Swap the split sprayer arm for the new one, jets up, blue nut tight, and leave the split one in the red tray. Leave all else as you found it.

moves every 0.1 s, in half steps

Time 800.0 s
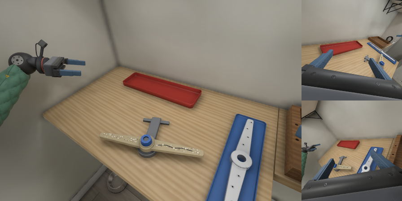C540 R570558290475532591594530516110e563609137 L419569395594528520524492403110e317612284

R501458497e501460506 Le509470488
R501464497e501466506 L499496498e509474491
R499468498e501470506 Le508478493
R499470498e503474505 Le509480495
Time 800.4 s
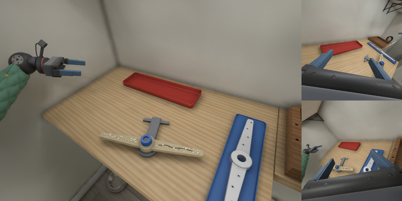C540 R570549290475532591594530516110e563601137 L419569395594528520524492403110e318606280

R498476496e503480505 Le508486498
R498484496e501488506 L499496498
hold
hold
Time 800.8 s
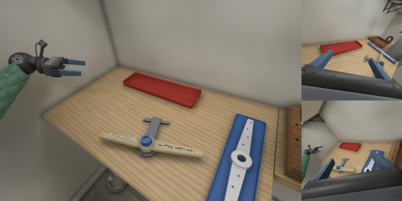C540 R570546290475532591594530516110e563598137 L419568395594528520524492403110e319603279

hold
R501496497
hold
hold
R495502503499502498500
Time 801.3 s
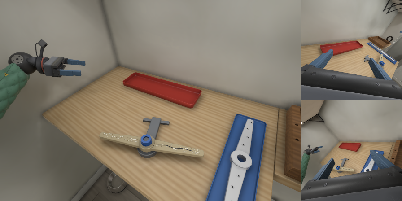C540 R570546290475532591594530516110e563598137 L419568395594528521524492403110e318604279

R489508513498506496500
R478522530495512496500
R466536550492518493500
R457548564490524490500
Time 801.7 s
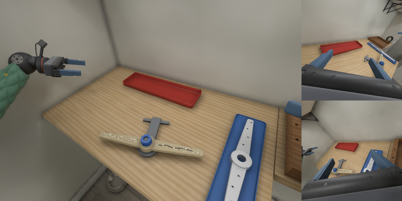C540 R566551297484536592596527506110e561601143 L419568395594528521524492403110e318604279

R453552569488526486492e446552589
R448554572488524486500e438554595 L503500494499498503500
R449552569491518487485 L512504484499498507500
R449554569491506487500 L528510471499494514500
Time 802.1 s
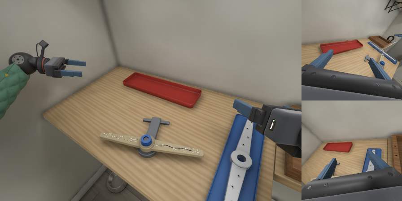C540 R555563313503544590598517488095e549611160 L420570394593531521525492403110e318603279

R445554571491492487493 L542518457496490522500
R445552566491480487500 L556526444495488528500e490492507
R448548560492472489493 L561528440495488532500e500494513
R452542551493466490500 L561530437494488535500e511496521
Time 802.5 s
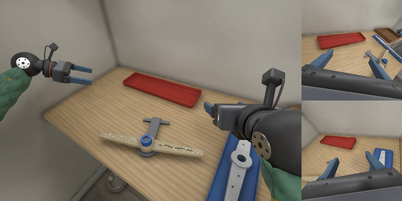C540 R544574327500549587600507496081e549612172 L429575386585546526533494406110e315602279

R458536543493462492494 L563530436494488535492e522498529
R463530536494462494500 L563530436494492535500e533502536
R466524530495462496494 L562530434494496535485
R469522526496462497500 L565532431495502537500
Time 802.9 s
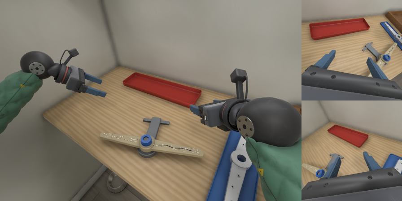C540 R535582337480554582597502523069e558606179 L443582372567568530541499409096e321602285

R472520524496460497494 L564530429495508537494
R473518521496462497500 L558526435496512534500e560498552
R473518521495462496494 L556526435495516532492e568498550
R473518521495462496500 L553524439494520531500e566496551
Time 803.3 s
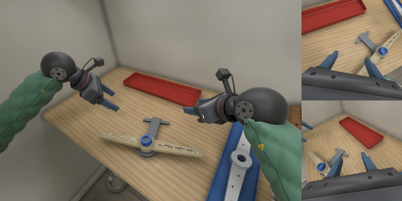C540 R527588344457558569585500552057e565599188 L458590357546586523533507406081e332601296

R473516521496462497494 L551522443496524530493e567494548
R472518520496462497500 L548520446496526527500e555478559
R472518520495462496493 L546518446495528525492e538454579
R472520520497462495500 L541516450495526523500e532440588
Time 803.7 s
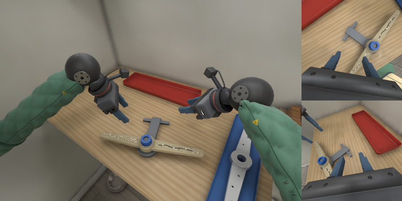C540 R521593349442561553567500574044e568595199 L470596345530594513513509401066e342596309

R470524521497462495500 L540516451493528524492e539436588
R469528519495464496500 L540516451493528524500e549436582
R465532519495464496500 L540516453495528523500e558438578
R464542517496466493500 L540514456494528522500e560444565
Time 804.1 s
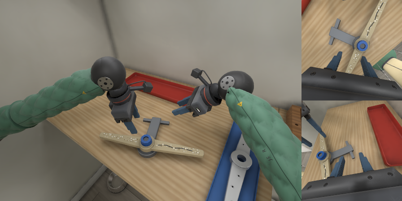C540 R514600354431565533543500590044e566591213 L479600335513599505491506401058e351582327

R458554514497470490500 L536512458494526522500e565452553
R461548508498480492500 L528508464495520516500e556464540
R472534504497488495500 L519504476498512508500e538474527
R486518499498494496500 L508500486498506505500e522484515
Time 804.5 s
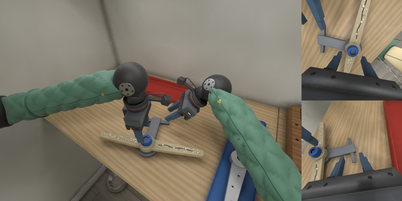C540 R507610356430569520528500596044e562590221 L485603329502600501476501403058e361573336

L503498494e513494507
hold
hold
hold
R499498498
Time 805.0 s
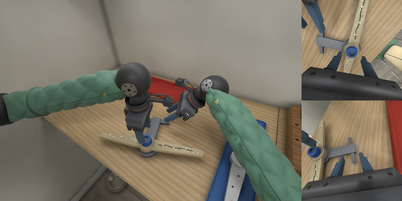C540 R506612356431570519527500596044e562590221 L485603328500600500474500403058e362572337

hold
R498496496 L500496496
R498494496
hold
hold
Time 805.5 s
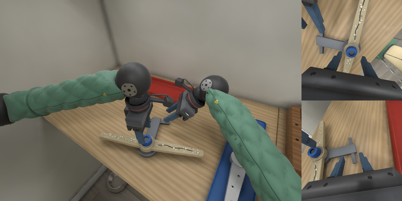C540 R506612356431570519527500596044e562590221 L485603327500600500474500403058e362572337

R499500498500500500488 L499496498500506500500
R496508500 L499496498500540500500
R492518502502498499500 L499498498500576500500
R488532504 L499496498500590500500
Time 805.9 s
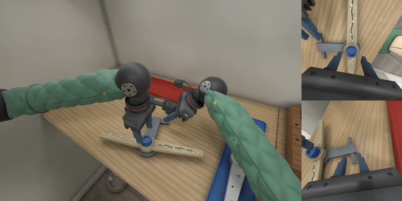C540 R505614357431570519526500597032e561591222 L485603327500600500448500415058e362568340

R486540503500498500500 L499496498500594500500
R487536500500498500500 L501496497499594498500e504466520
R493526499 L501496497500590500500
R497512499 L499498498500574500500
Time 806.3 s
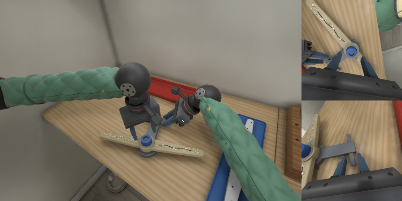C540 R502622357430570518525500597032e558593222 L485603327500600500405500469058e362560345

R499500498 L501498497500556500492
L501504497500528500500
L501514497
L499528498500498500500
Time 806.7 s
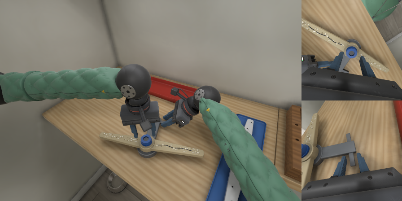C540 R502623358431570518525500597032e558593222 L485605328500600500400500494050e361557346

L501534497500496500500
L501528497
L501518497
L499508498
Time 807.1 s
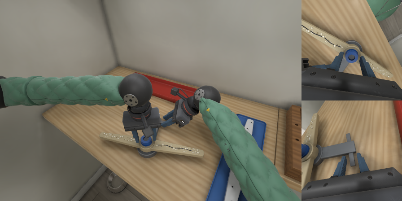C540 R502623358431570518525500597032e558593222 L485611328500600500400500492050e361560345

L499502498
hold
R501498497500500500468 L501498497500500500460
L501496497500500500460
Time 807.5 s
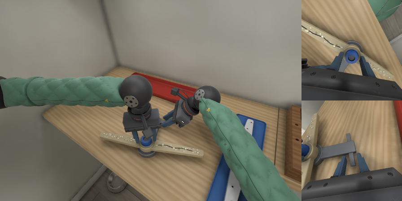C540 R502623358431570518525500597032e558593222 L485612328500600500400500492050e361560345

L501496497500500500460
L501496497500500500460
L500498496500500500490
L500498496500500500490
L500498496500500500490
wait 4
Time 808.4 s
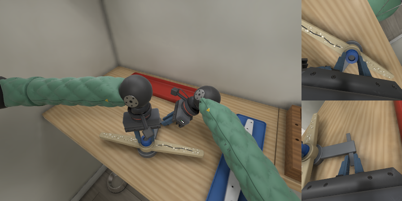C540 R502623357431570518525500597014e558593222 L485612328500600500400500492035e361560345

L499498498500486500500
L499498498500470500500
L501498497500450500500
L501498497500432500500
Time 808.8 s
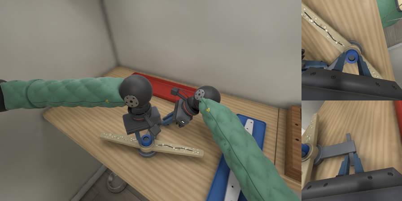C540 R502623357430570517524500597014e558593222 L486612328500600500406500465035e361562343

L499498498500416500500e506542474
L499498498500404500500
L498498496500400500500
L500498496500402500500
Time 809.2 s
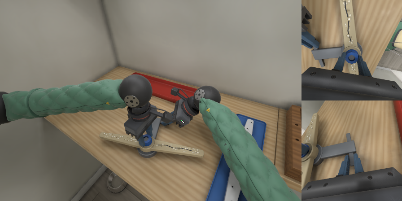C540 R502623358431570518525500597014e558593222 L485612328500600500444500417035e361571338

L500498496500400500500e511552462
L501498497500400500500
L501496497500398500500
L501498497500398500500
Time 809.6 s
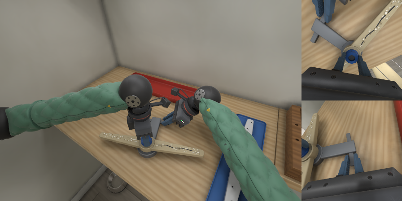C540 R502623357431570518525500597014e558593222 L485612328500600500527500404035e362582329

R499496498 L499498498500402500500e520552453
L501498497500402500500
L501496497500400500500
L501498497500400500500e529554444
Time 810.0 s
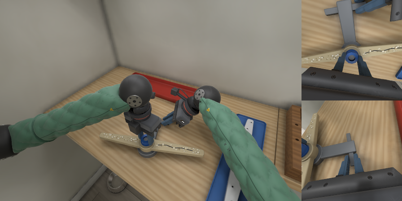C540 R502623358431570518525500597014e558593222 L485612328500600500581500441035e365593319

L499498498500406500500
L499498498500408500500e523530467
L501498497500410500500e511502499
L501498497500408500500e508498502
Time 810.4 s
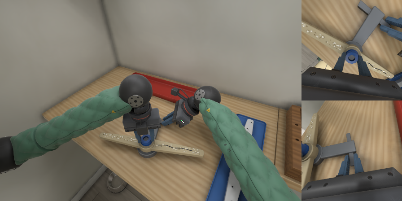C540 R502623357431570518525500597014e558593222 L486612328500600500599500516035e368600311

L499498498500408500500e507498501
Re488502511 L499498498500410500500e506498503
L499498498500418500500e505494509
L498498496500434500500e501486518
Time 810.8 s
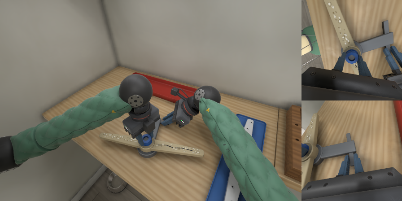C540 R502623358431570518525500597014e557593222 L485611328500600500569500572035e368599311

L499498498500454500514e498482522
L499498498500480500508
hold
hold
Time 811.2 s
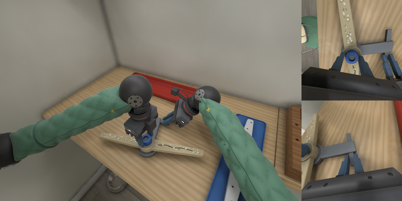C540 R502623358431570518525500597014e557593222 L485612328500600500558500581043e367597314

L501496497500522500500
L501496497500564500500
L499496498500596500500
L497496499500608500500
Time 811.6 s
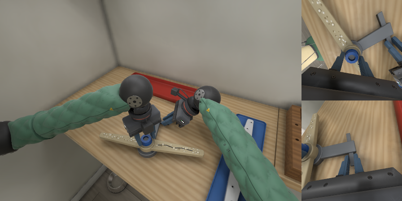C540 R502623358431570518525500597014e557593222 L486612327500600500591500541043e365591321

L499496498500610500500
L499496498500612500500
L499496498500608500500
L499496498498610501500
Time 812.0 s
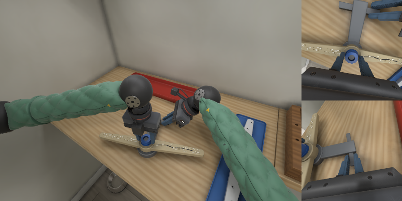C540 R502623358431570518525500597014e557593222 L485612328500600501591501459043e362578333

L499498498498610501500
L501496497499608498500
L499496498499610498500
L499496498500608500500
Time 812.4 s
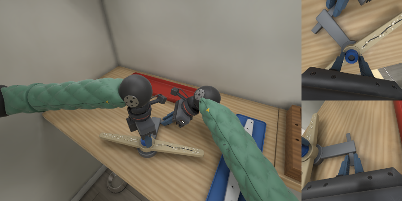C540 R502623358431570518525500597014e557593222 L485612328500600500531500405043e361566341

L501496497500610500500
L501496497498610501500
L499498498500608500500
L501498497500612500500
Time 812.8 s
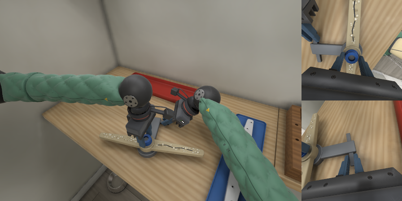C540 R502623358431570518525500597014e557593222 L485612328500600500450500414043e361556347

L501496497500608500500
L499496498498608501500e510468518
L498496496498610501500
L501498497500608500500
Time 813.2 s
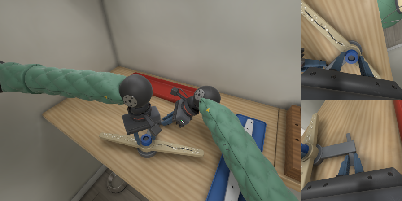C540 R502623358431570518525500597014e557594222 L485612328500600500402500479043e362548351

L501496497500612500500
L501496497500610500500
L499496498500608500500
L499498498500610500500
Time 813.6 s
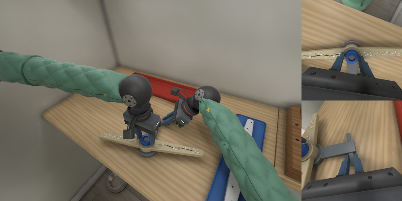C540 R502623358431570518525500597014e557594222 L485612328500600500419500559043e364539355

L499498498500610500500
L501496497500608500500
L501496497500598500500
L501496497500578500500
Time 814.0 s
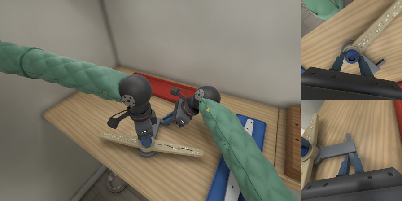C540 R502623358431570518525500597014e557594222 L485612328500600500483500598043e365531358

L501496497501552502500
L501496497500524500500
hold
hold
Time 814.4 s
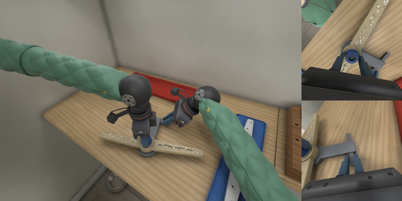C540 R502623358431570518525500597014e557594222 L485611328500600500499500600043e366529358

L499498498501500502460
L499498498501500502460
L501498497500500500460
L500498496500500500460
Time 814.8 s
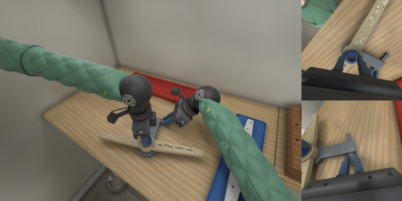C540 R502623358431570518525500597014e557594222 L485611328500600500499500600035e366529358

L500498496500500500490
L501498497500500500490
L501498497500500500490
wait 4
L501496497500454500500
L501496497500408500500
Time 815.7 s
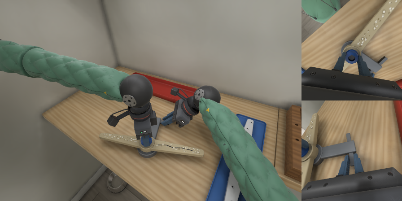C540 R502623358431570518525500597014e557593222 L485611328500600500476500597035e366531358

L499496498500392500500
L499498498500390500500
L500498496500390500500
L500496496500390500500
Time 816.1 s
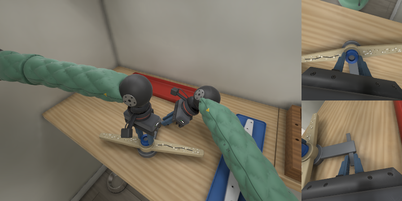C540 R502623357431570518525500597014e557594222 L485611328500600500412500548035e364538355

L501496497500390500500
L501498497500390500500
L501496497500390500500
L499496498500392500500
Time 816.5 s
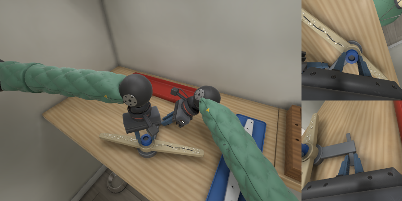C540 R502623358431570518525500597014e557594222 L485611328500600500406500467035e362547352

L499498498500392500500
L501498497500392500500
L501496497501392502500
L501496497501390502500
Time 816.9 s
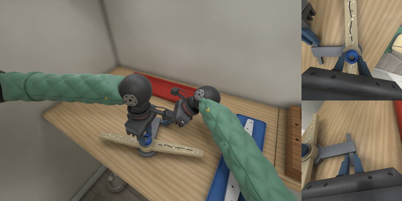C540 R502623358431570518525500597014e557594222 L485611328500600500451500413035e361555347

L501498497500390500500
L500498496500392500500
L500496496500390500500
L501496497501390502500
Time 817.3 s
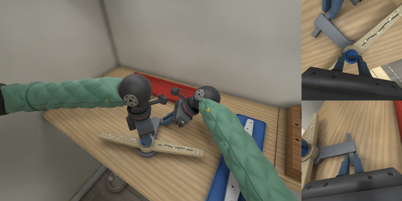C540 R502623357431570518525500597014e557593222 L485611328500600500542500409035e360565342

L501498497500390500500
L499498498500390500500
L500496496500390500500
L501496497500392500500
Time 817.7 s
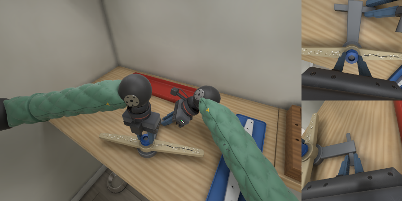C540 R502623357431570518524500597014e557593222 L485611328501600500595500469035e361575334

L501498497498390501500e518558454
L501496497500390500500
L500498496500390500500
L501498497500396500500
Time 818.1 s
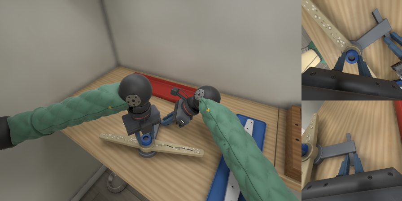C540 R502623357431570518524500597014e557593222 L485611328500600500587500550035e364588324

L499498498500414500500e516522480
L499498498500440500515e504488512
L499498498500470500508
Le505492509
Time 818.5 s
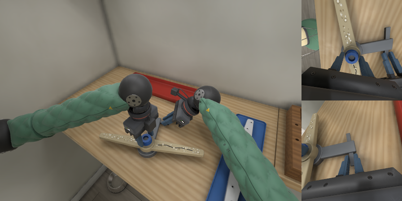C540 R502623358431570518525500597014e557593222 L485611328500600500563500578045e364589322

hold
L501494497500500500500
hold
L501496497500508500500
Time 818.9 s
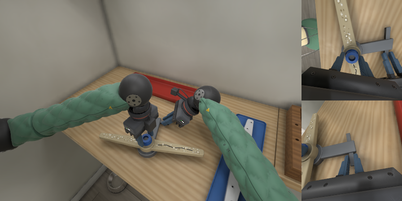C540 R502623358431570518525500597014e557593222 L486611328500600500563500578043e364589323

L499498498500546500500
L499498498500584500500
L499498498500602500500
L499496498500604500500
